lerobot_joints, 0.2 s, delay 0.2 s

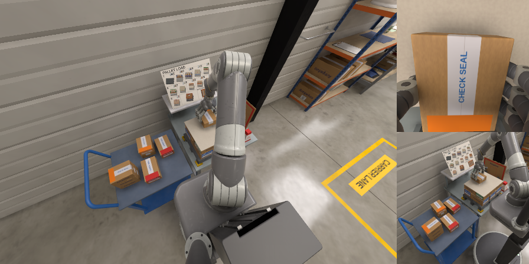R joints 29 49 8 90 -18 52 -123, 609 -222 291, -2 7 -100, 2 100 7, 109, tips 0 -69 177, 30 62 179, 0 62 178, -30 63 178. Torso joints 921. Base. Camera 5 126 1078, 51 -23 -82, -42 -91 0
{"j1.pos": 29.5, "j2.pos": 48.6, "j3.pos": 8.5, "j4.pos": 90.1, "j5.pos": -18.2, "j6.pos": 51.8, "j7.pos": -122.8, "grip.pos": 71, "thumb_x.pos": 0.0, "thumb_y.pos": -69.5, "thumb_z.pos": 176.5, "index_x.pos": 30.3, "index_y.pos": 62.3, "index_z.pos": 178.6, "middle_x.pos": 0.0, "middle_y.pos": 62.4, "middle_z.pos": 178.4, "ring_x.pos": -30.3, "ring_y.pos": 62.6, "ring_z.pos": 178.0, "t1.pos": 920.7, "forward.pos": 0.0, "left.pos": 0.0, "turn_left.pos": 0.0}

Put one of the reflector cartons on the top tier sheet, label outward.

{"j1.pos": 30.6, "j2.pos": 50.8, "j3.pos": 9.0, "j4.pos": 88.9, "j5.pos": -19.2, "j6.pos": 51.1, "j7.pos": -126.2, "grip.pos": 62, "thumb_x.pos": 0.0, "thumb_y.pos": -46.5, "thumb_z.pos": 177.1, "index_x.pos": 30.3, "index_y.pos": 47.3, "index_z.pos": 178.7, "middle_x.pos": 0.0, "middle_y.pos": 47.3, "middle_z.pos": 178.5, "ring_x.pos": -30.3, "ring_y.pos": 49.2, "ring_z.pos": 178.2, "t1.pos": 920.7, "forward.pos": 0.0, "left.pos": 0.0, "turn_left.pos": 0.0}
